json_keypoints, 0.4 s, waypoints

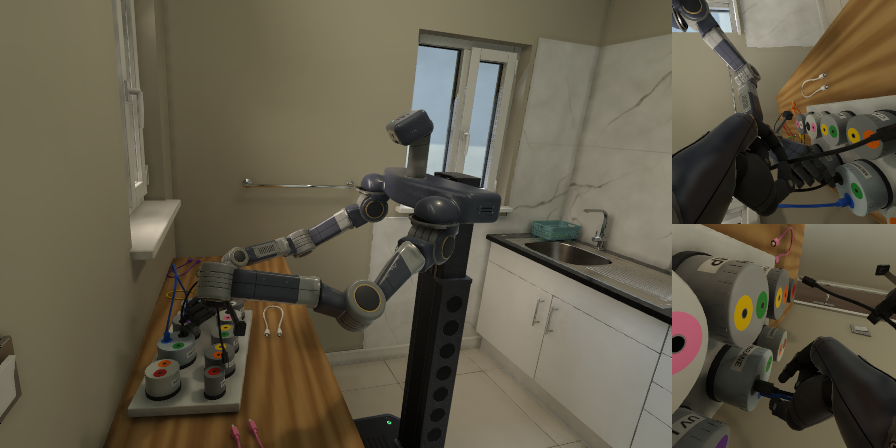R 714 43 947, 82 18 -54, -21 98 0, 10, tips 15 29 124, 15 66 126, 6 42 71, -10 40 62, -21 40 57. L 631 153 1052, 49 -59 -64, 77 64 0, 0, tips 18 -40 107, 19 -53 109, 7 -45 63, -10 -43 56, -22 -42 51. Base. Camera 604 1044 1504, -28 -92 -26, -96 28 6
{"right": {"points": [615.8, 22.3, 1012.3, 717.4, 28.8, 947.0, 711.2, 58.0, 947.1], "thumb": [14.8, 29.2, 124.1], "index": [15.4, 65.6, 126.1], "middle": [6.2, 42.4, 71.3], "ring": [-10.3, 40.4, 62.3], "little": [-21.4, 39.7, 56.6]}, "left": {"points": [572.0, 224.1, 1129.4, 638.4, 159.8, 1052.2, 623.0, 147.0, 1052.2], "thumb": [17.5, -39.8, 106.9], "index": [18.9, -53.5, 108.6], "middle": [6.8, -45.0, 62.8], "ring": [-10.2, -43.4, 55.6], "little": [-21.9, -41.8, 50.7]}, "base": [0.0, 0.0, 0.000]}

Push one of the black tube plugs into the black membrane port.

{"right": {"points": [613.3, 21.8, 1012.4, 715.8, 23.0, 947.1, 707.9, 61.0, 947.0], "thumb": [15.2, 22.9, 124.9], "index": [14.3, 71.1, 125.2], "middle": [6.3, 43.9, 74.5], "ring": [-10.3, 40.0, 65.8], "little": [-21.1, 39.7, 58.2]}, "left": {"points": [571.9, 223.3, 1129.5, 638.4, 159.4, 1052.0, 622.6, 146.3, 1052.1], "thumb": [21.6, -65.2, 86.5], "index": [24.9, -28.3, 87.3], "middle": [6.8, -45.0, 62.7], "ring": [-10.2, -43.0, 55.7], "little": [-21.1, -40.7, 51.7]}, "base": [0.0, -0.2, -0.002]}
